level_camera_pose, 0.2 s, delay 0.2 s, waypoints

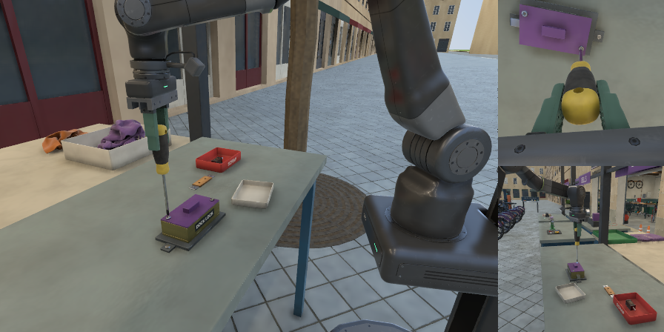R -179 174 555, -2 100 0, -17 0 -98, 31. Base. Camera 404, 0 38 93, 100 0 0
R455544389498600500483500402031 B500500500

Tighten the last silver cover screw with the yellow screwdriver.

R455545389498600500545501411000
